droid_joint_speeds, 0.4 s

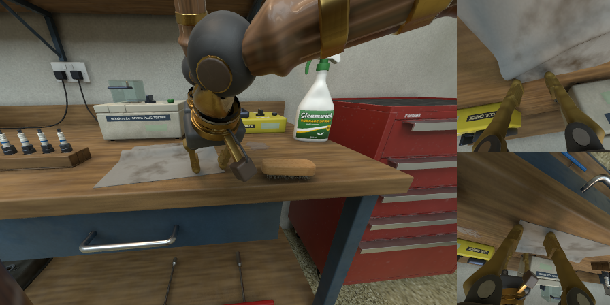R joints 95 -19 77 86 63 53 -120, 359 285 880, 31 50 -81, -85 53 0, 40. L joints 136 3 -21 111 118 4 -83, 479 441 880, 31 36 -88, -77 64 0, 40. Torso joints 338. Camera 158 60 1020, 71 60 -37, 65 -76 -1

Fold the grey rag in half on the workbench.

[-0.01, -0.02, 0.00, -0.02, 0.01, 0.00, 0.00, 0.74, -0.02, -0.03, -0.04, 0.01, 0.00, -0.05, 0.03, 0.72, 0.000]
